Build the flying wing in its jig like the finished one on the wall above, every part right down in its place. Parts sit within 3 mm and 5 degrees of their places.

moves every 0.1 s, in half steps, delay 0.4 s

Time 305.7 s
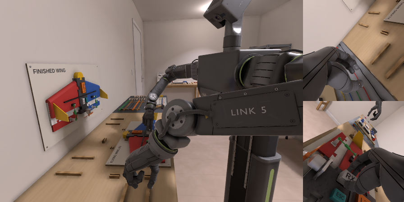C513 R494588454489598482491481402016t512523604i520551606m505552605r492534550l482534545e540511532 L492567327500600500597500474022t513478604i520444605m506444605r492466555l482467550e575503281

R498512496
R501514498504500498500
R503516500
hold
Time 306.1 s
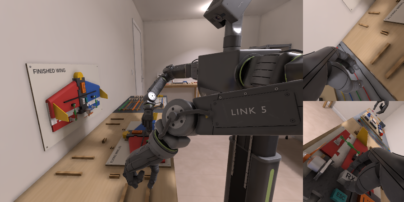C513 R494589453498600494490494401016t512523604i520551606m505552605r492534550l482534545e534510530 L492567327500600500597500474022t513478604i520444605m506444605r492466555l482467550e575503281

hold
hold
hold
R503500500t501506499i499497499m500498499
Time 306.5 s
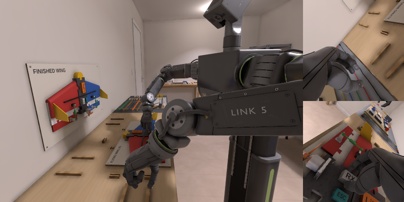C513 R494592453502600500490500401016t512523604i520551606m505552605r492534550l482534545e530510528 L492567327500600500597500474022t513478604i520444605m506444605r492466555l482467550e575503281

R503502500t500502500i500499500m500499500
Rt500499500i500501500m500501500
Rt500499500i500502500m500502500
Rt500498500i500502500m500502500
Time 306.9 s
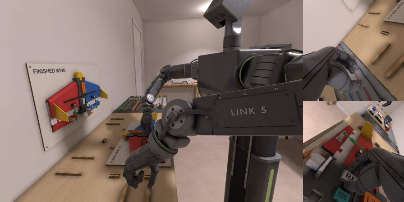C513 R494593453502600500490500401016t512522604i520551606m505552605r492534550l482534545e530511528 L492567327500600500597500474022t513478604i520444605m506444605r492466555l482467550e575503281

Rt500498500i500503500m500503500
Rt500495500i500507500m500507500r500500501l500500501
Rt500497500i500507500r500499502
R502492501t501499500r500499504l500500502
R502478501t501501500l500500502
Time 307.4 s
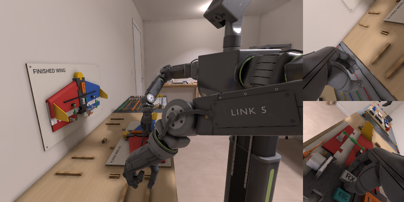C513 R494593452502600500490500401019t512521605i520552606m505553605r492534550l482534545e530511528 L492567327500600500597500474022t513478604i520444605m506444605r492466555l482467550e575503281

R502458501r500501503
R502440501r500500502l500500501
R503426500l501499503
R501420498
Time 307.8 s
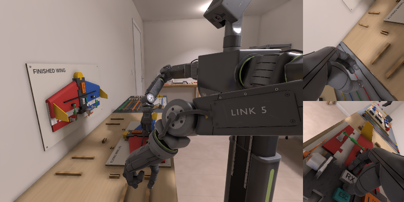C513 R494593452502600500490500401030t512517605i520560606m505560605r492534552l482534546e530511528 L492567327500600500597500474022t513478604i520444605m506444605r492466555l482467550e575503281

R501418498l500500501
R500418500l500500501
R502422501
R503434500l500499500
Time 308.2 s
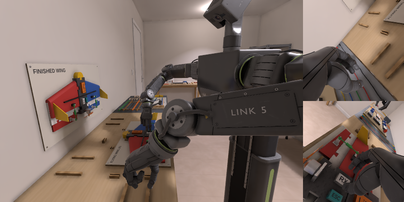C513 R494584453502600500490500401030t513518605i520560606m505560605r492534555l482534548e533509530 L492567327500600500597500474022t513478604i520444605m506444605r492466555l482467550e575503281

R503452500
R503472500
hold
hold
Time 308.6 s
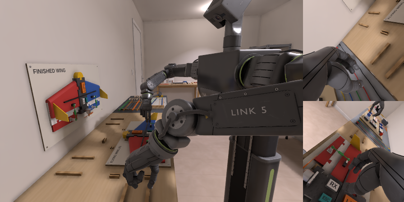C513 R494571452502600500490500401030t513518605i520560606m505560605r492533555l482533550e537507532 L492567327500600500597500474022t513478604i520444605m506444605r492466555l482467550e575503281

hold
R490500513500504500500
R474500528500506500500
R450498553500512500500
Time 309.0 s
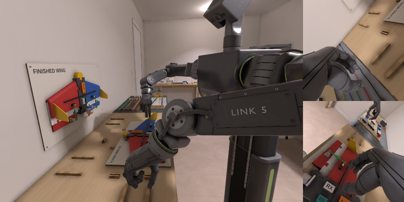C513 R494565452502600500490500401030t513518605i520560606m505560605r492533555l482533550e539506532 L492567327500600500597500474022t513478604i520444605m506444605r492466555l482467550e575503281

R432498574500516500500
R417498590500520500500
R412498601500522500500
R410498607502524501500
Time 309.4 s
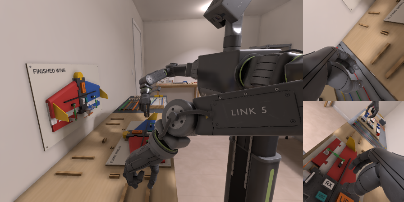C513 R491565455502600500488500401030t513518605i520560606m505560605r492533555l482533550e539506532 L492567327500600500597500474022t513478604i520444605m506444605r492466555l482467550e575503281

R410498610502526501500
R415500614502526501500e483492492 Le499500502
R418498616502528501500e479492492
R422498621502530501500e479494492
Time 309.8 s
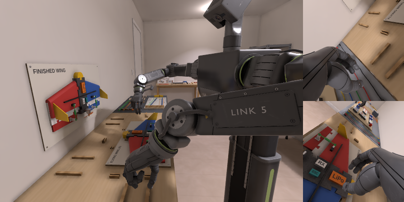C513 R477565470503600499477500403030t513518605i520560606m505560605r492533555l482532550e540507533 L492567327500600500597500474022t513478604i520444605m506444605r492466555l482467550e575503281

R429498624502534501500e477498490
R438498629502536501500e479500492
R448498633503538502500e482500491
R462498637503540502500e489500494
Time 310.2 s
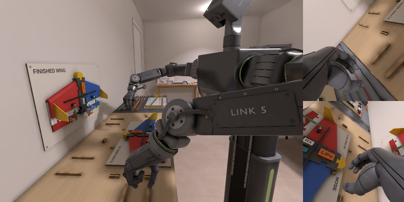C513 R463565488503600499462500407030t513518605i520560606m505560605r492533555l482532550e538506532 L492567328500600500597500474022t513478604i520444605m506444605r492466555l482467550e575503281

R477498638503542502500e496502499
R497498630502542501500e509504504
R511498616502540501500e518504509
R518498589502532501500e523504510
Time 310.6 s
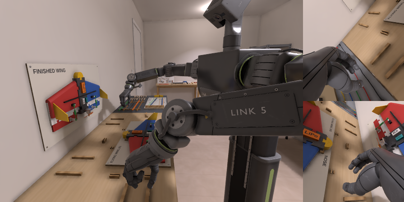C513 R453565507502600498447500415030t513518605i520560606m505560605r492533555l482532550e535506530 L492567328500600500597500474022t513478604i520444605m506444605r492466555l482467550e575503281

R520498560502524501500e521502508
R515498534
R509498514
R505498504501502498500
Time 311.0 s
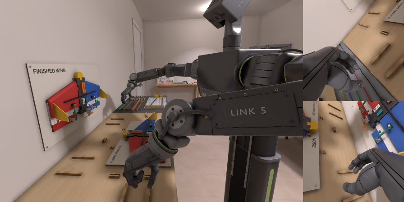C513 R451565530501600498427500432030t513518605i520560606m505560605r492533555l482532550e536506531 L492567328500600500597500474022t513478604i520444605m506444605r492466555l482467550e575503281

hold
hold
hold
hold
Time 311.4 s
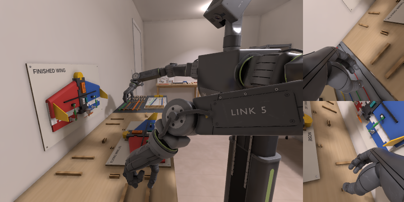C513 R453565536501600498422500438030t513518605i520560606m505560605r492533555l482532550e538506532 L492567328500600500597500474022t513478604i520444605m506444605r492466555l482467550e575503281

hold
hold
hold
hold
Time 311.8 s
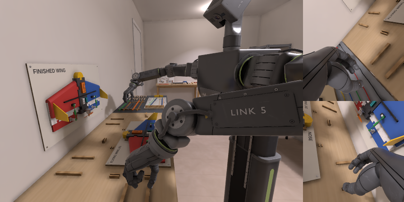C513 R453565536501600499421500438030t513518605i520560606m505560605r492533555l482532550e538506532 L492567328500600500597500474022t513478604i520444605m506444605r492466555l482467550e575503281

hold
hold
hold
hold
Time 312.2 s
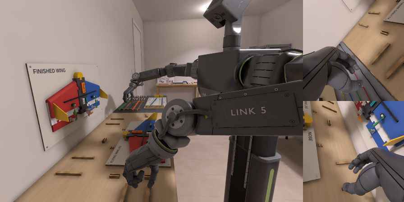C513 R453565536502600499421500438030t513518605i520560606m505560605r492533555l482532550e538506532 L492567328500600500597500474022t513478604i520444605m506444605r492466555l482467550e575503281

done
